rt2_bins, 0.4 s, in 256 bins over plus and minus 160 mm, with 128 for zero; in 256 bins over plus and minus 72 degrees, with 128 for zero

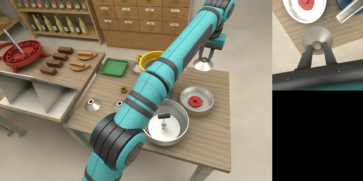R 892 -482 191, 0 0 -100, 28 96 0, 28. Camera 274 -343 721, 60 20 -78, 18 -98 -12

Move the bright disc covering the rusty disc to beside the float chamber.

0 133 105 59 127 128 130 255
